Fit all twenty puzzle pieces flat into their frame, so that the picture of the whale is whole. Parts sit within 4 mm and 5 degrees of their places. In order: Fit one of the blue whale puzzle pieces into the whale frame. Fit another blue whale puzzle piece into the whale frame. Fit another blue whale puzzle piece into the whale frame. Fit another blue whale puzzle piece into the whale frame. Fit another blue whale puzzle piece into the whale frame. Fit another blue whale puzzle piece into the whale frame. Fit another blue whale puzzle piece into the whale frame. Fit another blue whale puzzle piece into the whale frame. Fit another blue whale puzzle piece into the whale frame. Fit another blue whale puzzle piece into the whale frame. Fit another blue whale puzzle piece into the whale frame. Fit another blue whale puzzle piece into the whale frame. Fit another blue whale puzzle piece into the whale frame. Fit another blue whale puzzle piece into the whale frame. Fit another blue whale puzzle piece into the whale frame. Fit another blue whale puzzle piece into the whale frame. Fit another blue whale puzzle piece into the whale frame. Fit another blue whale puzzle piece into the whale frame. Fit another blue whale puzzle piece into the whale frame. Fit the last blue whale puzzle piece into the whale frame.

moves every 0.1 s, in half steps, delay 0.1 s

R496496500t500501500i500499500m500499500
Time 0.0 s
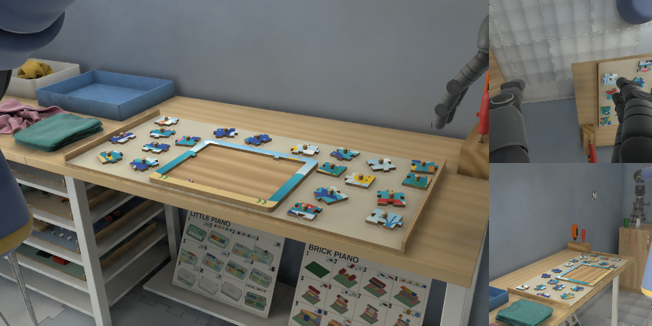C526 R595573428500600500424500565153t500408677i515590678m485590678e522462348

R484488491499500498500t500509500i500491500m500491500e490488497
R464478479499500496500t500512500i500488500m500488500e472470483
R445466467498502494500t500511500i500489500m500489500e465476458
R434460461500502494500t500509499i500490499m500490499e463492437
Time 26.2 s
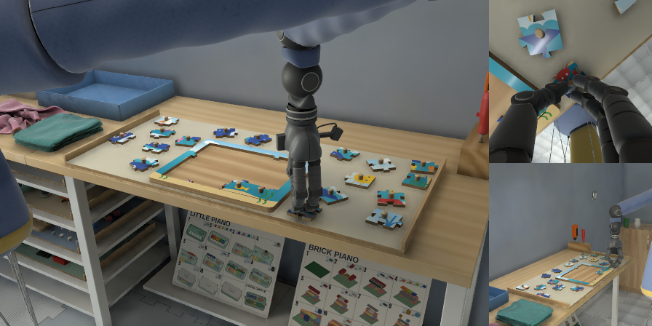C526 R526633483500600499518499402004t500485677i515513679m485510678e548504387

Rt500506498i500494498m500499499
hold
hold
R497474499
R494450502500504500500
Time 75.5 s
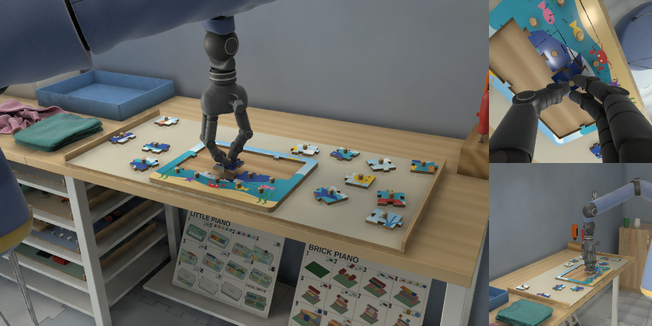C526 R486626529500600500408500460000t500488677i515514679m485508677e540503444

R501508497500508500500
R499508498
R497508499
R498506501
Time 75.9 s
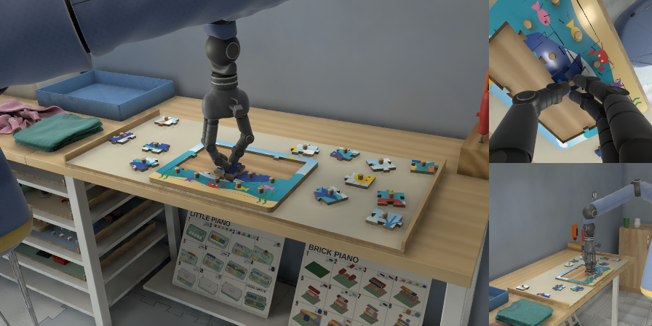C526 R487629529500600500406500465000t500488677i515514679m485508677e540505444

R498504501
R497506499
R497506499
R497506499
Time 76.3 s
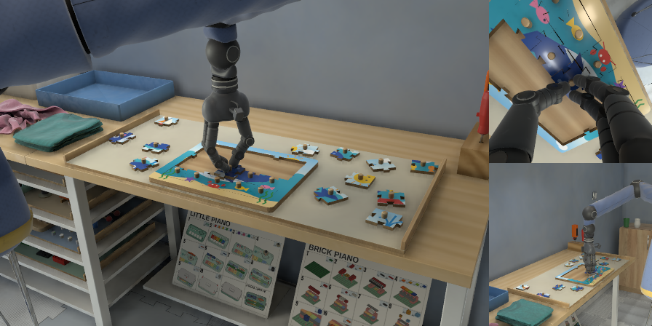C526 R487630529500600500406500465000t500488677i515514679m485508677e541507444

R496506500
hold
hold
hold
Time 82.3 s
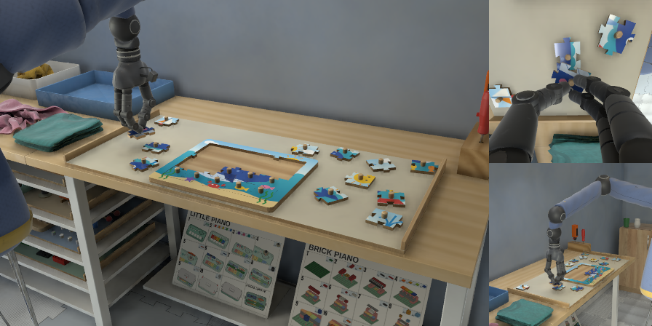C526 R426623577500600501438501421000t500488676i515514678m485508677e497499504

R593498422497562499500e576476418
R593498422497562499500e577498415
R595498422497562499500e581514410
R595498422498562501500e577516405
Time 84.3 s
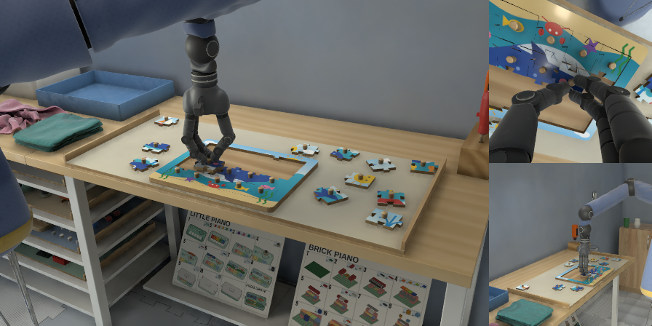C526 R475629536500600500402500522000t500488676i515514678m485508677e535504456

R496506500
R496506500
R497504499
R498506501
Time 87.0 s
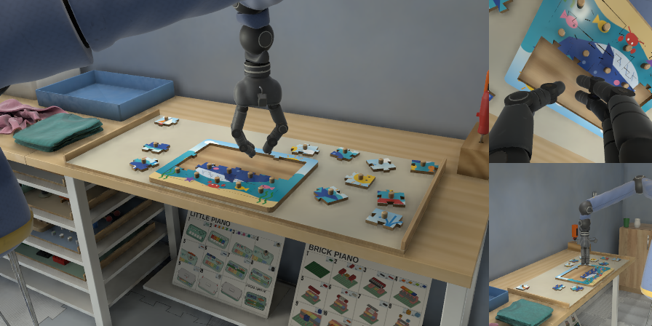C526 R509624535499600500400499490018t500479677i515519678m485519678e540499441

R629496496499462498500e508494469
R631496496499462498500e505498479
R629498496501464497500e503500486
R632496498501464497500
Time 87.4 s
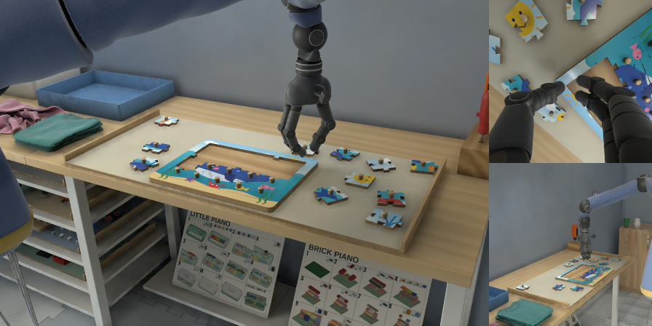C526 R538624534499600500407499463018t500479677i515520678m485519678e542498433

R632496498501464497500
R631496496501462497500
R629496496500462496500e502524516
R629496496500464496500e500530528
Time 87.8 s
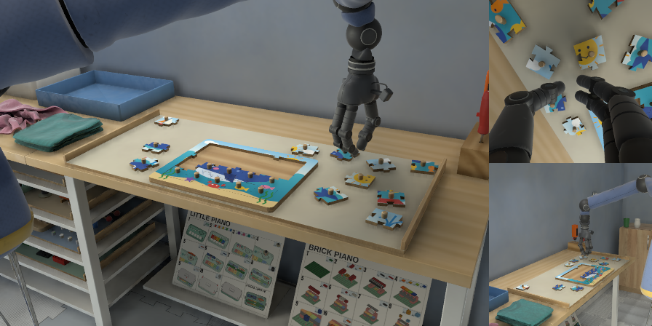C526 R567624532499600500421499439018t500479677i515520678m485519678e542498433

R627500497499464498500
R619504498501466497500e493536550
R604506499500470496500e493546550
R572516499500478496500
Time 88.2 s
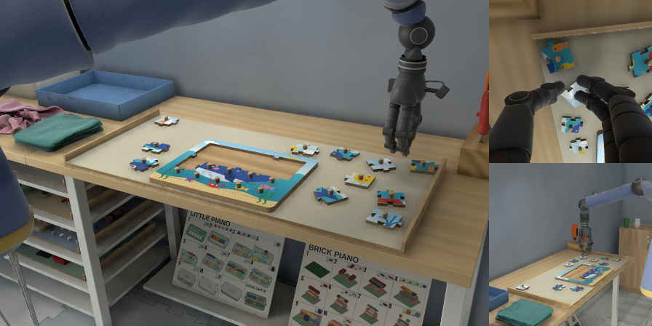C526 R595625531499600500439499421018t500479677i515520678m485519678e541503440

R539522500501488497500
R513514501
hold
R496496500
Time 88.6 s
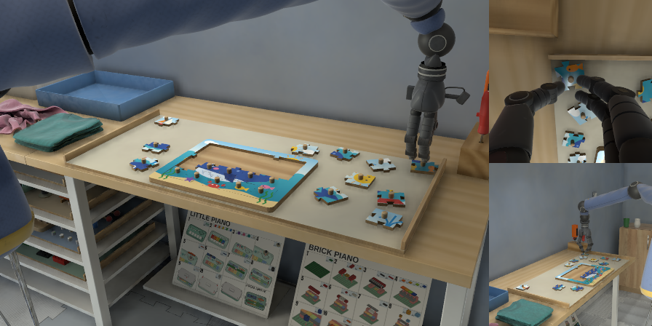C526 R603628531499600500446500416018t500479677i515520678m485519678e541509445

R496496500499500498500
R496498500t500505499i500497500m500497500
R496506500i500496500m500496500
R497512499t500505500
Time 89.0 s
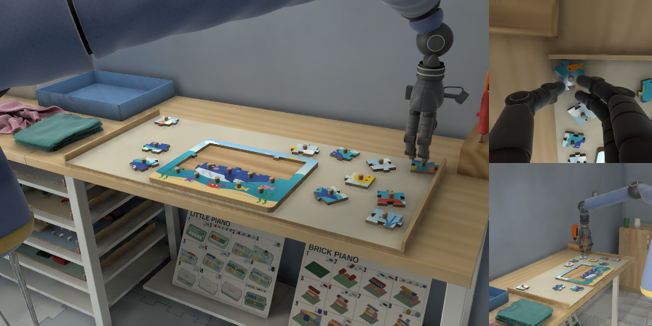C526 R603629531500600500446500416015t500481677i515519678m485518678e541509445

R497516499t500504500i500496500m500496500
R496516500t500504500i500496500m500496500
R496512500t500505500i500496500m500496500
R497504499t500504500i500496500m500496500
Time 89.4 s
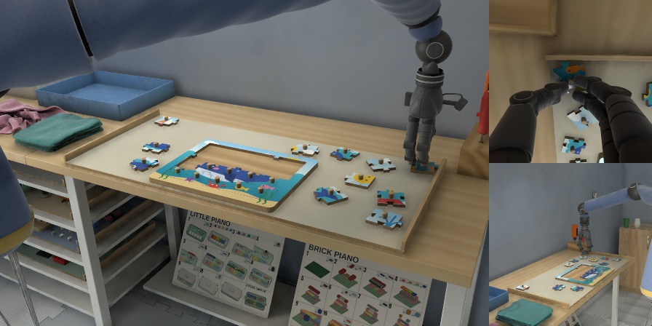C526 R603633531500600500446500416006t500486676i515514678m485514678e541511446

Rt500499500i500501500m500496500
Rm500496500
Rt500501499i500499499m500499500
Rt500504499i500496499m500499499
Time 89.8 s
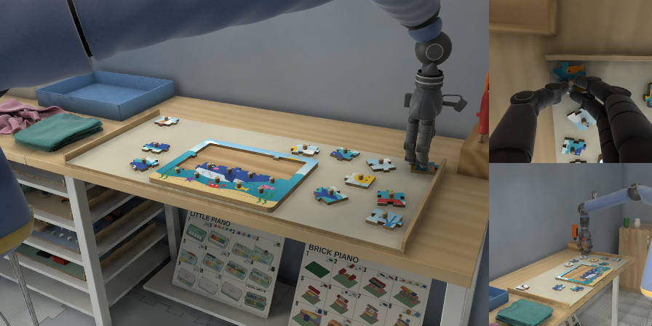C526 R603633531500600500446500416003t500486676i515515678m485509678e541511446

Rt500505499i500495499
hold
R497494499
R497474499
R492450501500502500500
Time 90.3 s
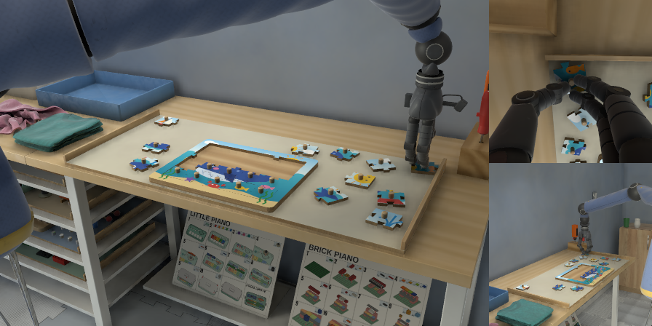C526 R603633531500600500446500416001t500488676i515515678m485509677e541511446

R456444504500514500500t500503499
R416458504500528500500t500502499
R389474505500538500500
R374490507500544500500
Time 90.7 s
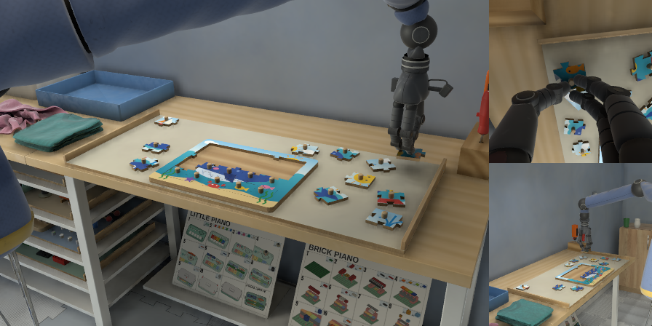C526 R591623532501600500434501425001t500488676i515514678m485509677e542505439

R368496511499548503500e507508480
R365498510499548503500e505508490
R363498511499548503500t500503499e503510497
R364498508501548502500t500504499e501506502
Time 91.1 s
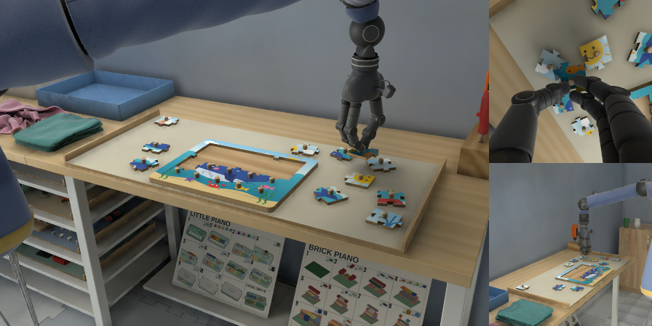C526 R563623535501600500412501452001t500488676i515514678m485509677e544505432

R365498510501548502500e493488515
R365498510499548503500e491488522
R363498511499548503500e493504528
R364500508499548503500e487488535
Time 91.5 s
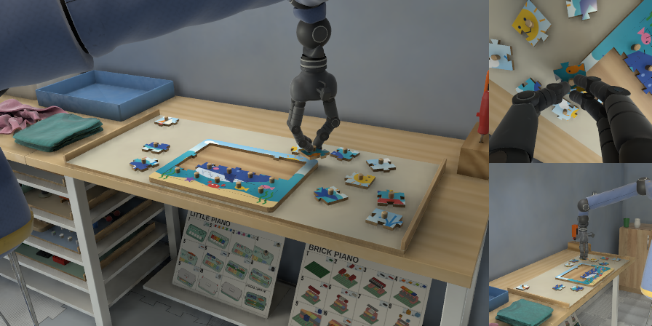C526 R535622537501600500401502486001t500488677i515514679m485509677e543502434

R364500508499548503500e482482543
R365496510501548502500e485498544
R367498509501548502500e486514548
R367498509499546503500e477494558
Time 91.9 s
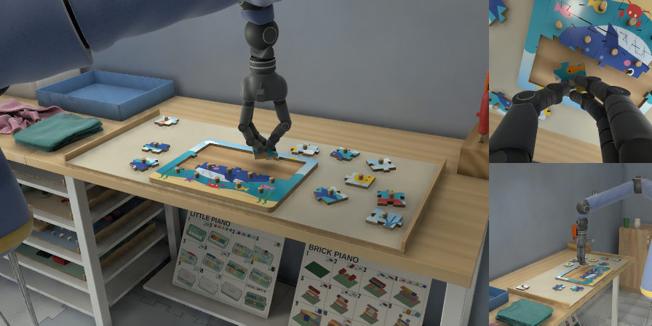C526 R506622539502600501402501522001t500488677i515514679m485509677e540500442

R365500510499546503500e469480565
R367498509501546502500e466490568
R375502509501544502500e474512561
R391506507499540503500e478522555
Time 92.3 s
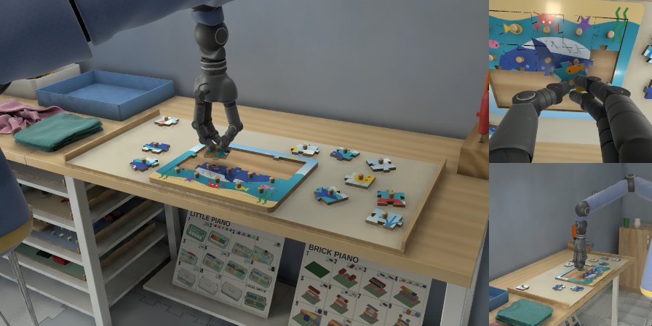C526 R478623542501600500416501554001t500488677i515514679m485509677e533497457

R422514504499528503500e482522543
R454516502501516502500
R479510501t500502499
hold
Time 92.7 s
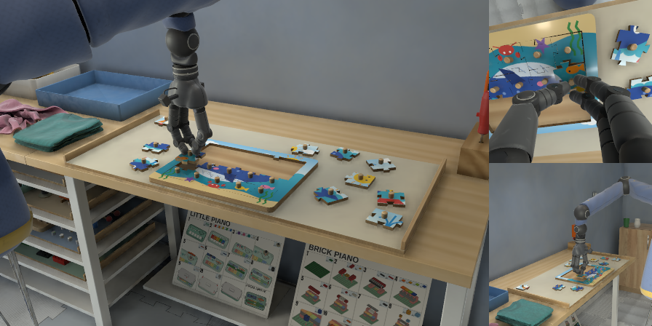C526 R464626543501600500427500568001t500488677i515515679m485509677e529501467

hold
hold
R498500501500502500500
R498504501500504500500
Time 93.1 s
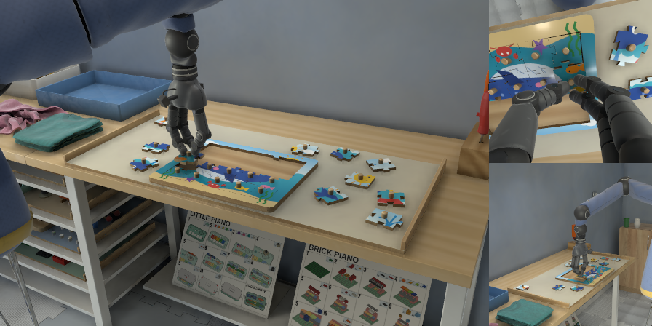C526 R463626543500600500427500569001t500488677i515514679m485509677e529501467

R497506499500504500500
R497508499500504500500
R499508498
R500508500
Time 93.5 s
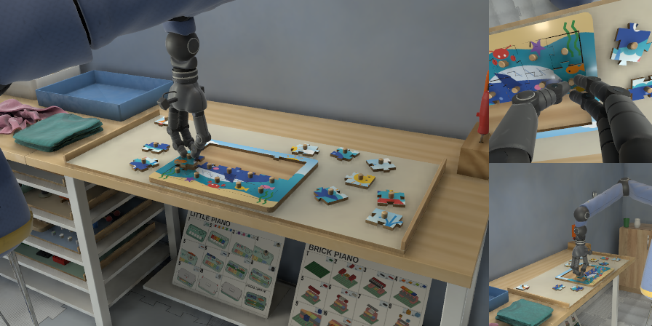C526 R463628543500600500429500571001t500488677i515514679m485509677e529503467

R498506501
R497504499
R497504499
R498506501
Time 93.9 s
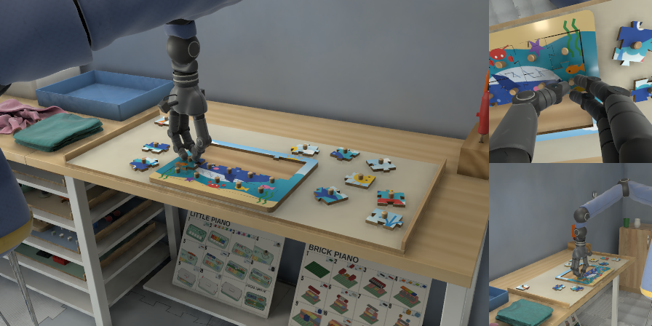C526 R463630543500600500429500571001t500488677i515514679m485509677e529504468

R498506501
R497506499
R497504499
R497502499
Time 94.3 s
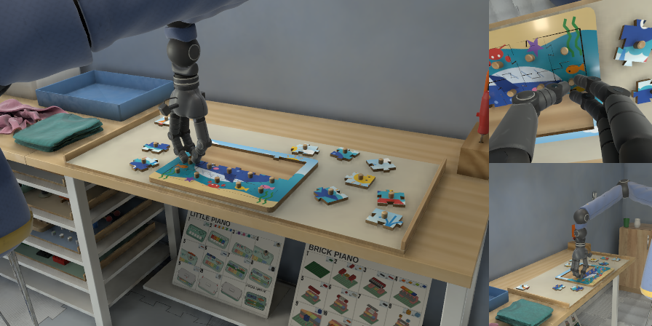C526 R464632543500600500429500571001t500488677i515514679m485509677e529505468

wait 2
Rt500498500i500499500m500502500
Ri500500501
Ri500500501
Rt500498499i500501500m500503500
R497500499t500498500
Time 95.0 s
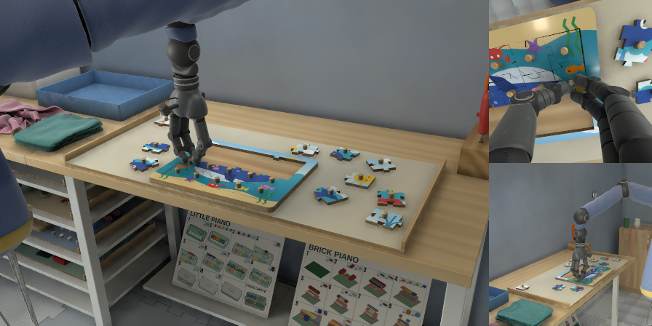C526 R463632543500600500429500571004t500486677i515514679m485510677e529506468

Rm500503501
Rt500497500m500503501
Rm500503501
hold
Rt500498500i500499500m500503500
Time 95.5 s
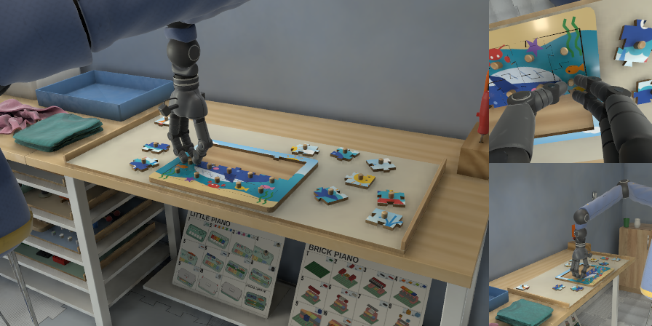C526 R463632543500600500429500571010t500483676i515515678m485515678e529506468

Ri500498500m500502500
hold
Rt500500501
R497496499
R497476499t500501500i500501500
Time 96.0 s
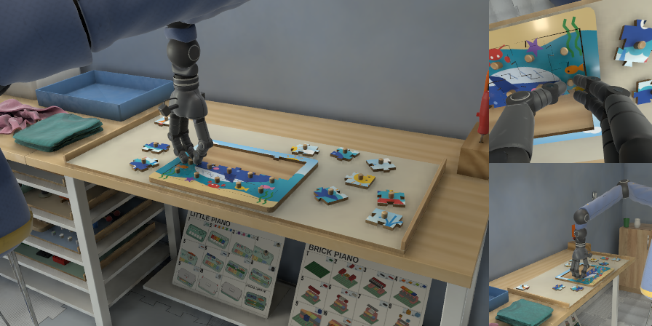C526 R463632543500600500429500571011t500482676i515513678m485516678e529506468

R504456499t500499499m500501500
R532456484t500497499i500506500m500503500e514470463
R565470467t500497500i500506500e529478436
R591484453e542492412
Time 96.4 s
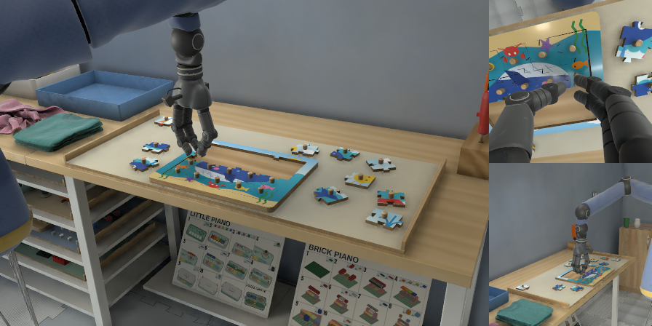C526 R469625540500600500429500571014t500480676i515516678m485518678e531501464

R606494445e546502400
R609496444e541504399
R609498444e536504401
R609498444e530506403
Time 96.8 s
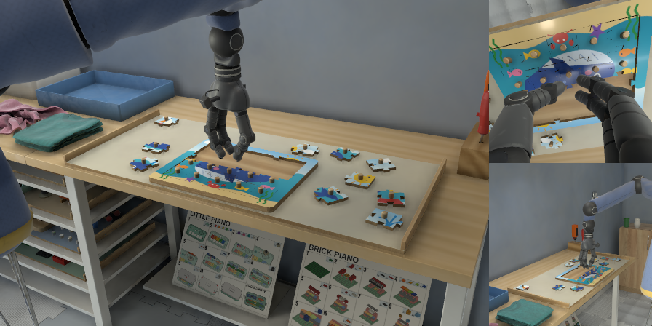C526 R492624528499600500429499571018t500479676i515520678m485519678e540500443

R609496444e526506405
R611496443e521508409
R611496443e517506410
R609498442e513508416
